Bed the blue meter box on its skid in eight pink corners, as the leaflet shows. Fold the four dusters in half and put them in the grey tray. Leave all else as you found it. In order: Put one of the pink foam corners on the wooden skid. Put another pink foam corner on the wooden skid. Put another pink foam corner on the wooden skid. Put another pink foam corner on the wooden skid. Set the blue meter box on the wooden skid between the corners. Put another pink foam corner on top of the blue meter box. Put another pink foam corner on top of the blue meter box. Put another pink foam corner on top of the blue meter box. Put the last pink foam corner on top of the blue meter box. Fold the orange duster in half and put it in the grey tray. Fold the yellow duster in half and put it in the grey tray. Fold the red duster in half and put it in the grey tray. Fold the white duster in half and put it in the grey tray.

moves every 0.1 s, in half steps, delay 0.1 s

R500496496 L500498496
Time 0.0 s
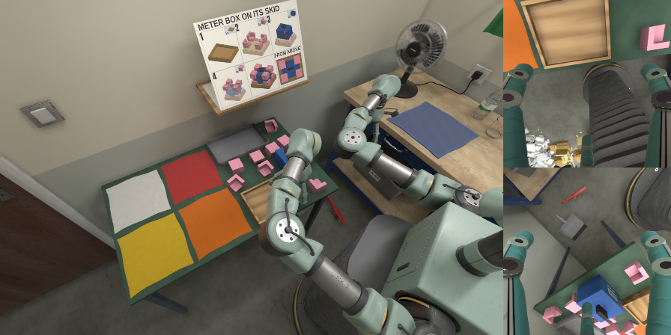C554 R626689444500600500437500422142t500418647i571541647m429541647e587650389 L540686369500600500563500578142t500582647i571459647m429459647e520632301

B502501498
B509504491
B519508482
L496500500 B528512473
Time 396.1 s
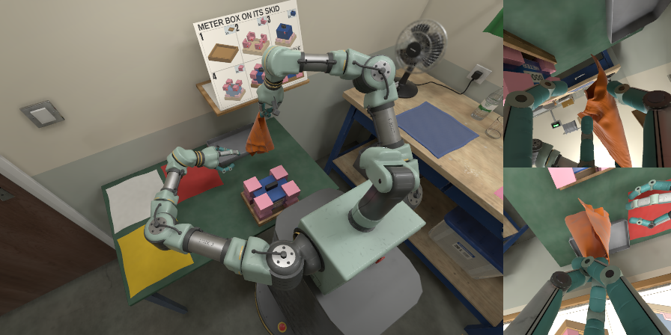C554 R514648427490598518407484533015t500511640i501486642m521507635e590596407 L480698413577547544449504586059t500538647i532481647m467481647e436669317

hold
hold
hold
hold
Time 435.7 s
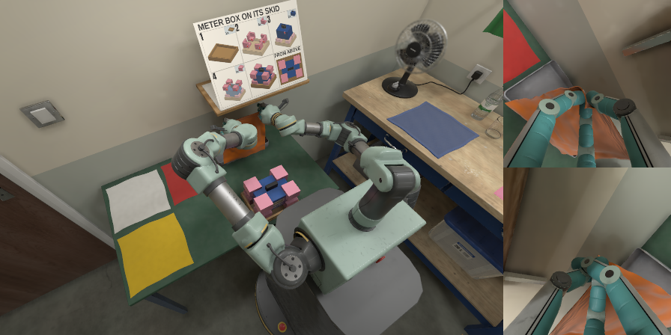C554 R509681474452527583513596476016t500512640i501485642m522506634e605684432 L471685445457551574474414545001t500507648i507494648m493494648e462622348

R502486501517500511500 L506488492502500501500
R502484501516500508500 L504490491
R500484500516500508500 L504490491
R501484498513500509500 L504490493502500501500
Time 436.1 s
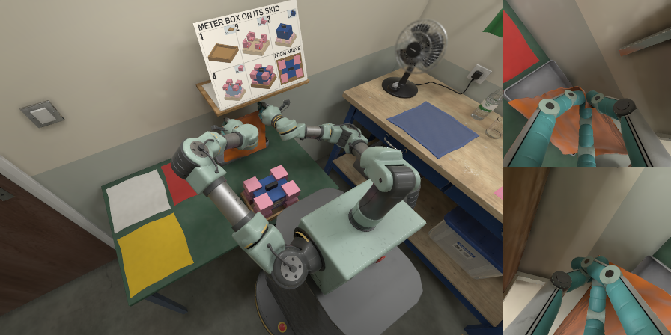C554 R509679475451516586508599486016t500512640i501485642m522506634e606686431 L472683444457551575475414544001t500507648i507494648m493494648e462620348

R501486498512500508500 L505490494
R501488498513500506500 L505492494
R499488497511500505500 L504492493
R501490498509500504500 L503494495502500501500
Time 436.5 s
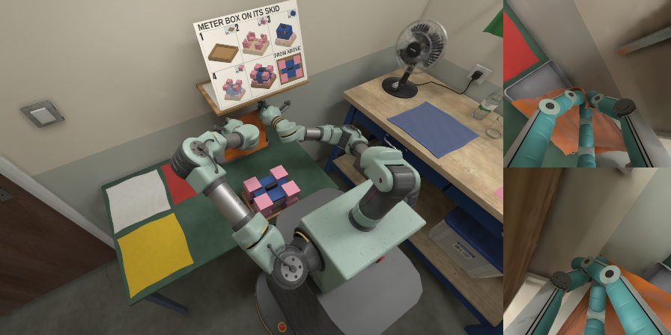C554 R509677475451507587504600493016t500512640i501485642m522506634e607687431 L473682443457550575475413544001t500507648i507494648m493494648e462620347

hold
L502496496
hold
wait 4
R499496502 L500498500
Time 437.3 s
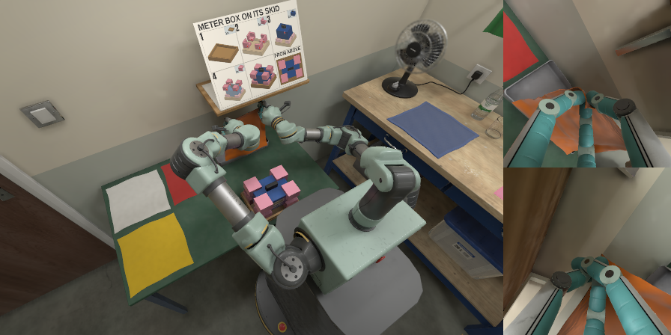C554 R509676475450505587502600495016t500512640i501485642m522506634e607687431 L473682443457550575475413543001t500507648i507494648m493494648e462619347

R496498505498500499500 L496502503
R494498508 L496504505
R494500508498500499500 L495504506
R495500511498500499500 L495504506
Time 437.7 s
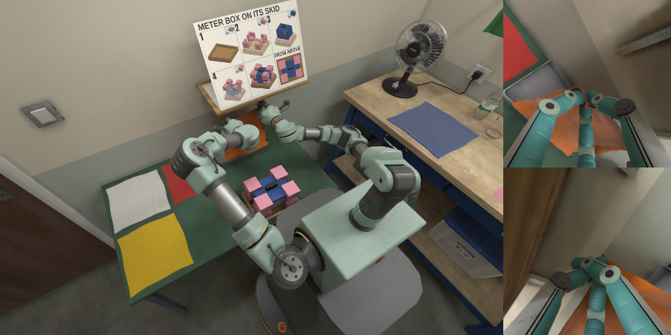C554 R508676477450506587503600494016t500512640i501485642m522506634e606686431 L472682444457549575475413543001t500507648i507494648m493494648e462620348

R496500509 L495504506
R496498509498500499500 L495506506
R496500509 L496504507
R494498508498500499500 L496504507
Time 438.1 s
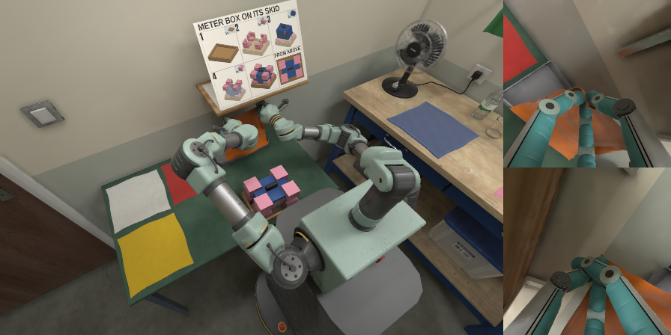C554 R507677479451507587503600493016t500512640i501485642m522506634e605686431 L471684446457550575475413543001t500507648i507494648m493494648e462622349

R493500510499500497500 L496504507
R494498508497500496500 L495504506
R495500506 L495504506
R496500507496500498500 L495504506
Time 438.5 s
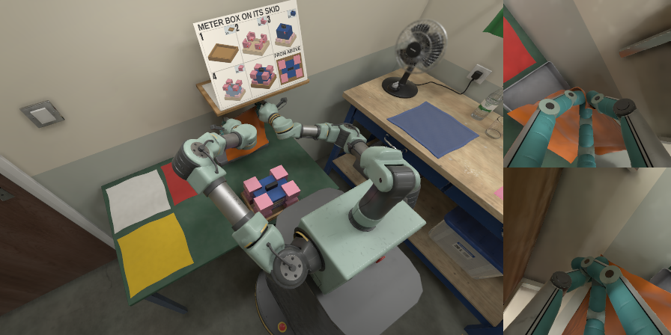C554 R506677481451509586505600492016t500512640i501485642m522506634e604684431 L470685447457550575475413543001t500507648i507494648m493494648e462624349

R496502507 L495506506
R496500507496500498500 L494504508499500502500
R496502505 L494504508e508506511
R497502505496500498500 L495504506
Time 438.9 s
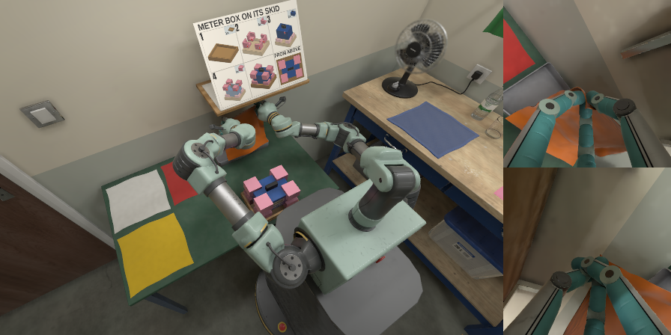C554 R505678482451512586506599490016t500512640i501485642m522506634e603684431 L469686449457550575476413543001t500507648i507494648m493494648e462625350

R498504504496500498500 L495506506
R499502502496500498500 L495504506
R499502502496500498500 L495506506
R499502502496500498500 L495506506
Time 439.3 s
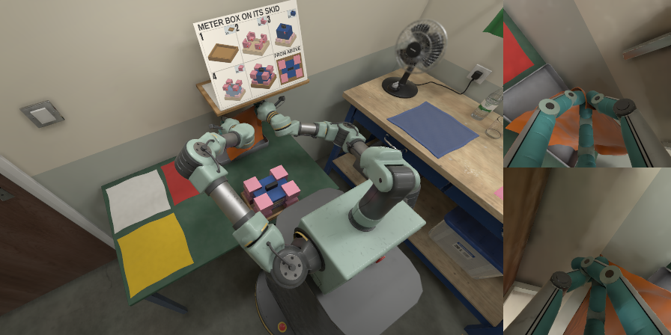C554 R504680483451514586507599488016t500512640i501485642m522506634e602683431 L468688451456550575476413543001t500507648i507494648m493494648e463626351

R499504502495500497500 L495506506
R499504502 L494504508
R499504502495500497500 L495504506
R500504500 L495504506
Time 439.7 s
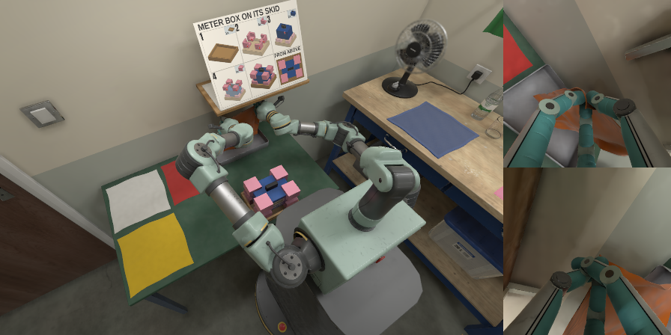C554 R504681484451517586508598485016t500512640i501485642m522506634e602683431 L466689453456550575476413543001t500507648i507494648m493494648e463628352

R500504500495500496500 L495504506
R500504500495500496500 L495506506
R500504500 L495506506
R500504500496500498500 L494504508
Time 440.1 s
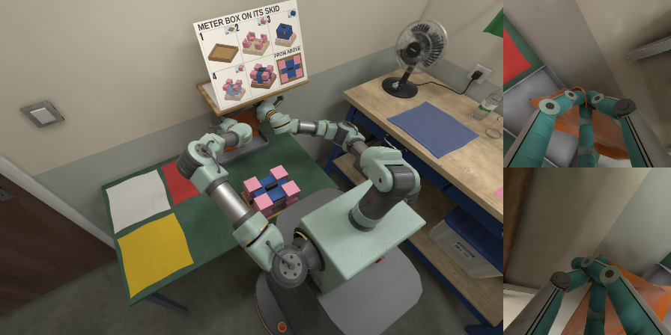C554 R504682485452521585510598482016t500512640i501485642m522506634e601682431 L465691454457550575476413543001t500507648i507494648m493494648e463630353

R500506500495500497500 L494504508
R498506499495500497500 L495504506
R498504499495500497500 L495506506
R499504497495498497500 L495504506
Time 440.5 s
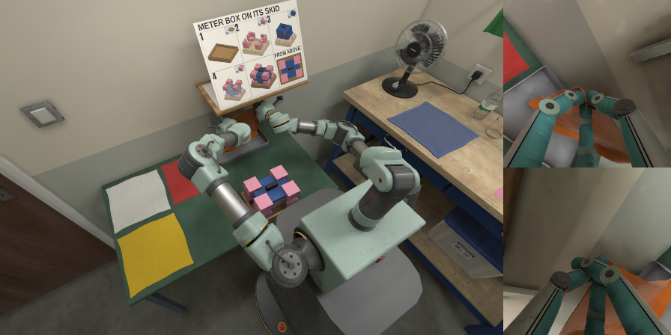C554 R503684485452524584512597479016t500512640i501485642m522506634e601682431 L464692456456550575476413543001t500507648i507494648m493494648e463631354

R500504500 L495506506
R502504501496500498500 L495504506
R502504501496500498500 L497502505
L499500502
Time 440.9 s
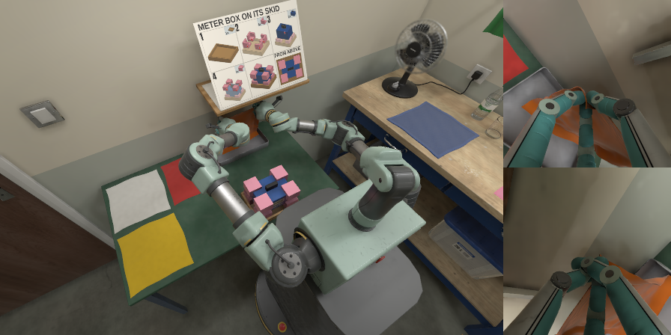C554 R503685485452527583513596476017t500512640i501485642m522506634e601681432 L463693458456550575476413543001t500507648i507494648m493494648e463633355

hold
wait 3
R501494494 L501496494
R503490490503500499500 L502492492
R502486487504500502500 L503490490
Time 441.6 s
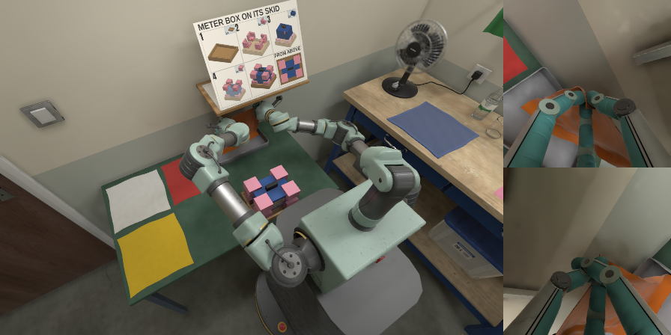C554 R503685485452527583513596476017t500512640i501485642m522506634e601681432 L463693458456550575476413543001t500507648i507494648m493494648e463633355

R503486488 L503490488
R503488488504500502500 L503490488
R503488488 L501490489501500498500
R503488488504500502500 L501490489
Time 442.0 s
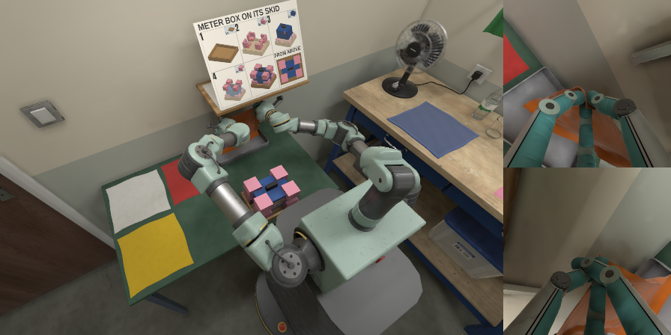C554 R503683483452525584513597478017t500512640i501485642m522506634e601681432 L464692456457550575476413543001t500507648i507494648m493494648e462632354

R504488487 L503490488
R504488487504502502500 L503490488
R504488487 L503490488
R504490487 L503492488
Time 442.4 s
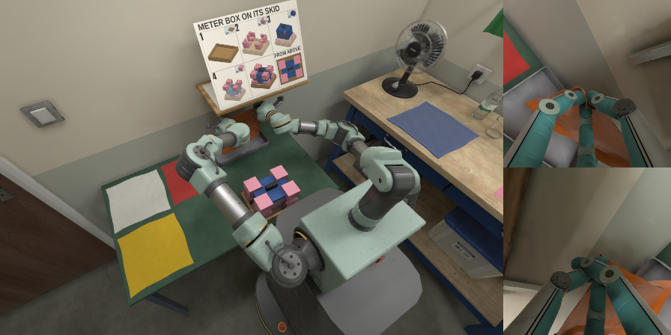C554 R504682481452523585511597480017t500512640i501485642m522506634e601682431 L464691455457550575475413543001t500507648i507494648m493494648e462631352

R504490487502500501500 L503492488
R504490487 L503492488
R504492487 L503490488
R505492485503500499500 L503492488e504492500
